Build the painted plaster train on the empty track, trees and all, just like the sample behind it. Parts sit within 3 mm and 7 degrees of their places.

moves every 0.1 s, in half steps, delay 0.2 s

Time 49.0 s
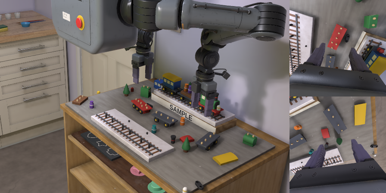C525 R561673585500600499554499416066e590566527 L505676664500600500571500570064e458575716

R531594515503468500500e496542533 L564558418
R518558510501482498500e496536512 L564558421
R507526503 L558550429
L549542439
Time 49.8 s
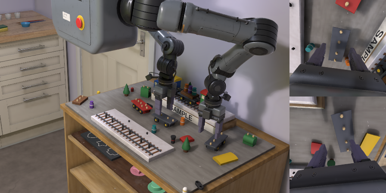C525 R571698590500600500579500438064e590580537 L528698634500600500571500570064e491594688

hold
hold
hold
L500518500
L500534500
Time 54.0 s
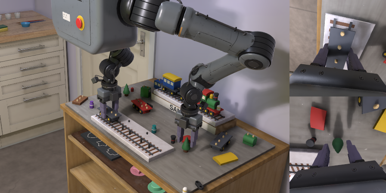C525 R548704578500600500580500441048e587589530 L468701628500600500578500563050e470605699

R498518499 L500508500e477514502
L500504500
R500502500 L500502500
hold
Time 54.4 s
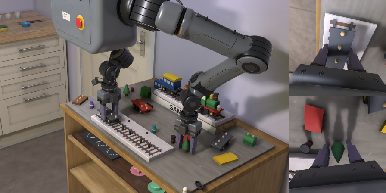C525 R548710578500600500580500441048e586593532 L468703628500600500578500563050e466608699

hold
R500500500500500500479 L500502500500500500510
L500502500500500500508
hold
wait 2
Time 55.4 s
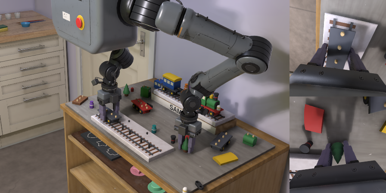C525 R548710578500600500580500441033e586593532 L468703628500600500578500563058e465608700

R481460513 L500456500
R464452522 L502448501
R443460536e502502564 L502460504
R425476545 L501480508500500500472
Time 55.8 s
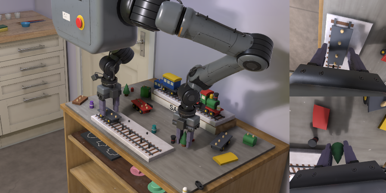C525 R545703580500600500580500441033e587591532 L468696628500600500578500563058e467606700

R413490550 L504492527
R407498554 L512496549
R412504555 L518498576
R418506550 L523500596e418440560
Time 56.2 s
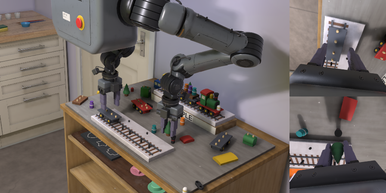C525 R528698590500600500581500441033e585595550 L469692632500600500578500563058e467602703

R436508538 L527500610
R454510527 L529498614
R475510515 L529498614
R491508505 L529498614
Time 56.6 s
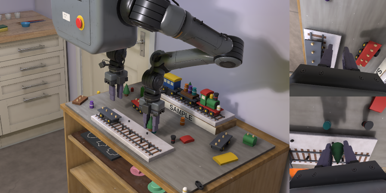C525 R512700600501600500580500441033e576604570 L475691654500600500578500563030e450590715

R500504500 L530498615e453458513
Re503494503 L529498616e465466508
L529498616e473476504
L528500615
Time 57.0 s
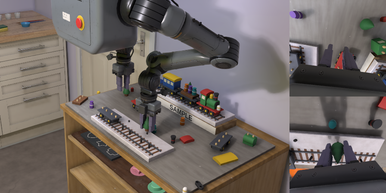C525 R509701601500600500580500441033e573606573 L481691680500600500578500563030e435580720

L526500611
L526500604
L522508585
L516518559
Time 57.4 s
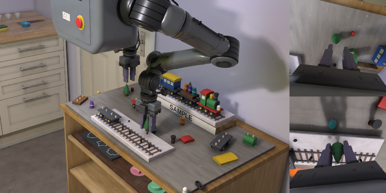C525 R510701601500600500580500441033e573605573 L488691705500600499578500563030e431576720

L509538533
L503552515e527520496
L500548503e522520495
L500532500
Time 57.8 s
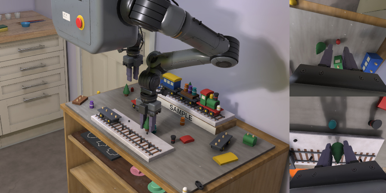C525 R510701601500600500580500441033e573605573 L491697717500600499578500563030e434578720

L500516500
hold
L500500500500502500500
hold
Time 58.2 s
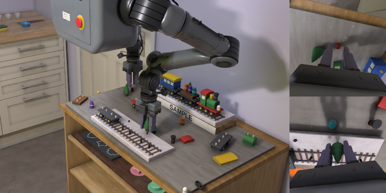C525 R510701601500600500580500441033e573605573 L491703717500600500578500563030e438581719

hold
R500504500 L503522500
R500510500 L503542500
R500512500 L501536496
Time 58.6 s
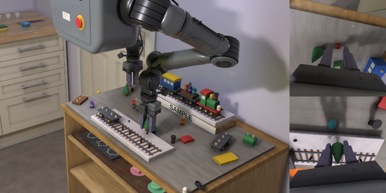C525 R510701601500600500580500441033e573605573 L491703717500600500578500562030e438581719

R500512500 L500518500
R500512500
R500512500 L500502500
R500508500
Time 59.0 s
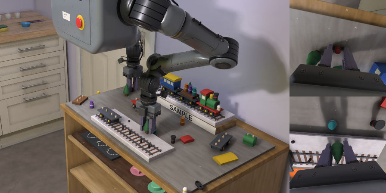C525 R509704601500600500580500441033e572606573 L491710717500600500578500562030e440586718

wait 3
R500502500500500500510 L500500500500500500483
R500502500500500500509
hold
hold
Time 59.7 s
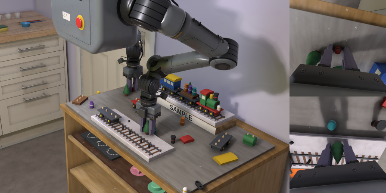C525 R509705601500600500580500441033e572607573 L491710717500600500578500562030e440586718

hold
hold
R500498500 L500496500
R500486500 L500486500500500500496
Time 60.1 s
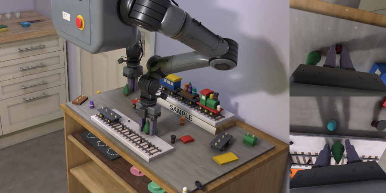C525 R509705601500600500580500441042e572607573 L491710717500600500578500562015e440586718

R500472500 L500472500
R502448501 L500450497
R502430501e514452527 L496432492
R500436500e513440539 L492426475
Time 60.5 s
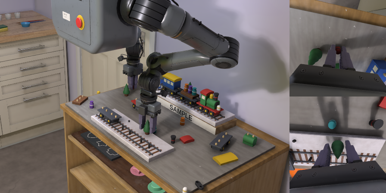C525 R509701601500600500580500441042e573606573 L491706717500600500578500562015e439584718

R499450502499498502522e507440539 L483434455
R497466510499494502500e500458531 L470460426e473478504
R497480523500488500500e492464535 L463482406
R493494546500474500500e481462549 L459496395
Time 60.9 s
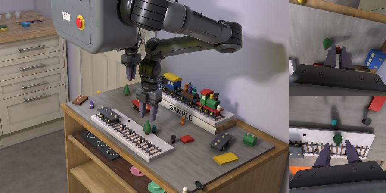C525 R509687602500600500581500442042e575594580 L488691709501600500578500562015e431576720

R492506573498460499500e473472555 L459500392
R490516595500450500500e460488555 L457502391
R489522609500442500500e456502552 L457502391
R489524615500440500500e447506552 L457502391
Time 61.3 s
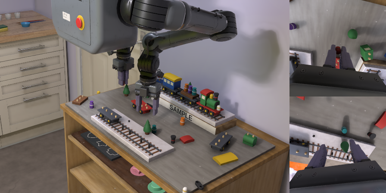C525 R508687614500600500593500462064e571587590 L479689686500600500578500562015e429576720

R486526615500438500500 L457502391
R488526616502438501500 L459502389
R489524615502440501500e433516544 L459504392
R491522603503444500500e438534529 L463502403
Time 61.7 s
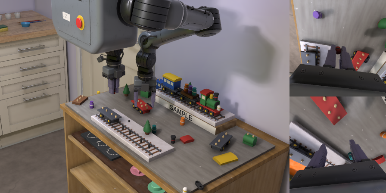C525 R505693640500600499600500508064e560587602 L469690661500600500578500562015e434583719

R490520585501452498500e438544519 L467502417
R493516559500468500500e453534511 L478508441
R496512533500482500500e470516509 L487514466
R500506516501490498500 L494512485
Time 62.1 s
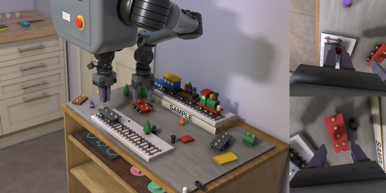C525 R503697661500600499589500546064e545593610 L461690641500600499578500562015e449595713

hold
hold
hold
hold
R500508500 L502504501
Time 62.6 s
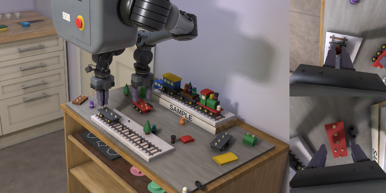C525 R503698664500600500586500551064e540595612 L460692638500600499578500562015e452600710

R500516500 L502508501
R498524499 L502512501
R498530499e489526491 L500512500
R500532500e489532488 L498512499
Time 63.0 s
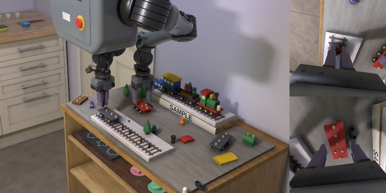C525 R503701664500600500586500551064e540596612 L460694638500600500578500562015e452600710

R500530500e489526491 L500512500e488510496
R499522502e490516497 L502508501e488508496
R500514500e494508498 Le494502498
R501508498e497506497
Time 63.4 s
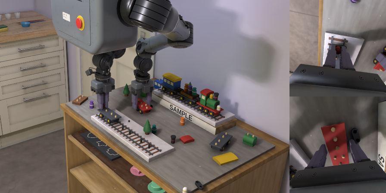C525 R503708664500600500586500551064e537602610 L460696638500600500578500562015e450602710

hold
hold
hold
R500500500500502500480 L500500500500500500510
L500500500500500500508
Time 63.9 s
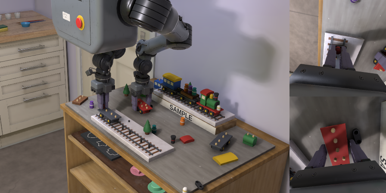C525 R503709664500600500586500551064e536603610 L460696638500600500578500562015e449602710

hold
hold
hold
hold
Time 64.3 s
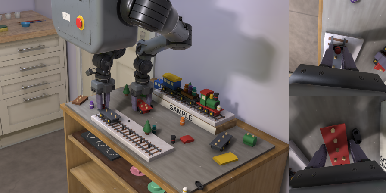C525 R503709664500600500586500550060e536603610 L460696638500600500578500562025e449602710

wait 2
R500494500500500500492 L500494500
R500482500 L500480500
R501476496500504500500 L500468500
R502480488500514500500 L502462501
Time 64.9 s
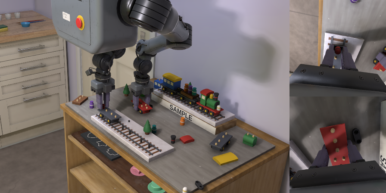C525 R503709664500600500586500550050e536603610 L460696638500600500578500562023e449602710

R501480470500532500500 L502468507502500501524
R503476448500552500500 L506486518
R504472431499566502500 L514498540500500500500
R503468423499578502500e561510454 L523500567
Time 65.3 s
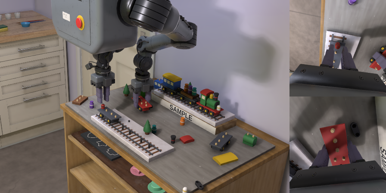C525 R503704661501600500592499539050e542602607 L460688639500600500578500562023e452599710

R504464419500586500500e561482467 L531500592
R507464415500588500500e558458480 L539504607
R505466414498588499500e549448488 L542506614
R505466414497588500500e543448488 L540506615
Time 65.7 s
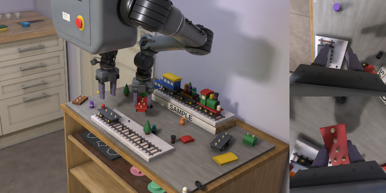C525 R504697644500600501598500482050e555603598 L465688653500600500578500562047e439590717

R505466414499588502500e540450486 L540506615
R507466413497588500500e534454487 L542506617
R505468411497588500500e530472478 L540506610
R504476413498588499500e526478480 L534504597
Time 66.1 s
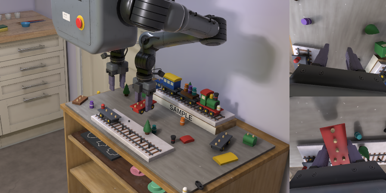C525 R505690627500600501572501430050e566592594 L474689675500600500578500562047e427581720

R507486413498586499500e523486478 L528504574
R506494417500586500500e525506466 L516506549
R505504414499588502500e523526452 L508506525
R504514413499588502500e519534448 L502504507
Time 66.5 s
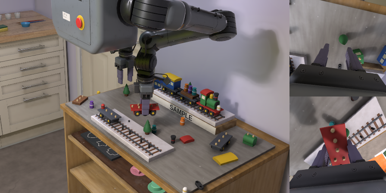C525 R506683606500600500505500400050e572587589 L483691700500600500578500562047e426577720

R503530420500582500500
R503550433498570499500 L500500500
R503556448498552499500e508560427
R502548468500532500500e505546437
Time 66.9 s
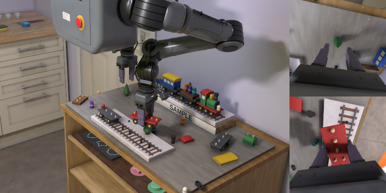C525 R507687587500600501442500418050e576594578 L484691703500600500578500562047e427578720

R503530484500516500500
R501512496
hold
hold
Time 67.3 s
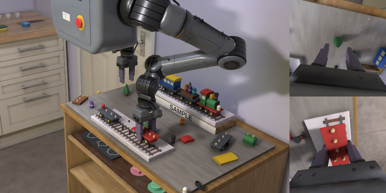C525 R507697579500600500422500437050e577604566 L484691703500600500578500562047e427578720

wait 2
R500498503
hold
R499500502
hold
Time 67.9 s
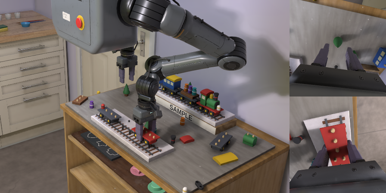C525 R507697579500600500422500438050e577604565 L484691703500600500578500562047e427578720

hold
R500498500
R500504500 L500510500
R500514500 L502528501
R500518500500502500500 L500544500
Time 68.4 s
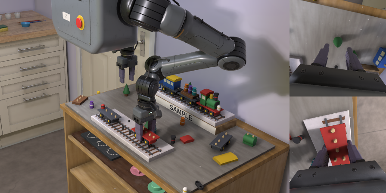C525 R507697579500600500422500438050e577604566 L484691703500600500578500562047e427578720

R500514500 L500558500
R500510500 L501558498
R501510498 L501550498e519520495
R500510500 L502536501
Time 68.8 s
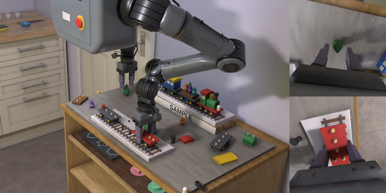C525 R507701579500600500421500438050e576606564 L484701703500600500578500562047e430582719

R500510503e499510486 L499522502
R500506500e500512482 L498512499
R500502500e500506490
Re500502500
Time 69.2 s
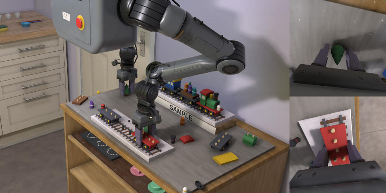C525 R507703579500600500421500438050e576607563 L484709703500600500578500562047e434586718

R500502500500500500500
hold
hold
R500500500
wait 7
R500500500500500500510 L500500500500500500480
R500500500500500500508
hold
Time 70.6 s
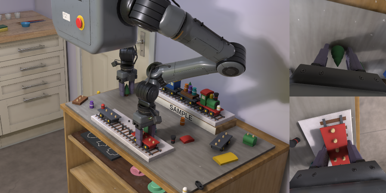C525 R507703579500600500421500438050e576608561 L484710703500600500578500562047e434587718

hold
hold
hold
R500498500 L500498500500500500493
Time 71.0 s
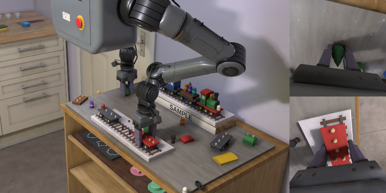C525 R507703579500600500421500438058e576608561 L484710703500600500578500562033e434587718

R500488500 L500488500500500500504
R499474502 L500478500
R499460502 L500480490500496500500
R503454500500500500506 L501486473500494500500
R513462500500506500500 L504488444500490500500
